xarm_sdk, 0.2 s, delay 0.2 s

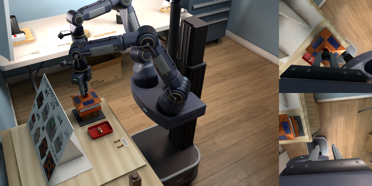R 428 -217 228, 0 0 -100, 1 -100 0, 42. L 497 12 172, 0 0 -100, -76 -65 0, 25. Base. Camera 731 1054 978, -36 -69 -62, -88 47 -1
right.set_servo_cartesian([427.6, -217.0, 228.3, 179.9, 0.1, 0.5])
right.set_gripper_position(321)
left.set_servo_cartesian([496.9, 12.0, 172.2, -179.7, 0.1, -49.1])
left.set_gripper_position(195)
base.move(0.0, 0.0, 0.0)

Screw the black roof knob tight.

right.set_servo_cartesian([427.6, -217.0, 228.3, 179.9, 0.0, 0.5])
left.set_servo_cartesian([497.3, 12.0, 172.6, -180.2, -0.1, -99.5])
left.set_gripper_position(149)
